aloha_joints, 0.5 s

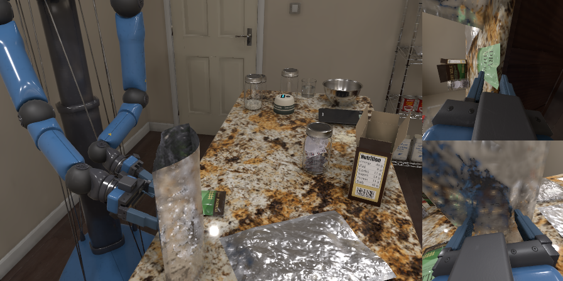R joints -10 34 49 78 -32 -84, 777 29 1084, 72 66 -21, 68 -74 0, 94. L joints -43 0 83 -65 -78 2, 493 102 949, 72 54 -44, -35 -26 -90, 37. Torso joints 821. Camera 1427 -189 1601, -78 43 -45, 49 87 -3
[-0.749, -0.007, 1.456, -1.134, -1.363, 0.035, 0.39, -0.178, 0.598, 0.852, 1.366, -0.565, -1.462, 1.00, 0.821]

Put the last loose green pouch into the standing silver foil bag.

[-0.778, 0.001, 1.380, -1.209, -1.360, 0.120, 0.39, -0.178, 0.597, 0.854, 1.365, -0.565, -1.461, 1.00, 0.821]
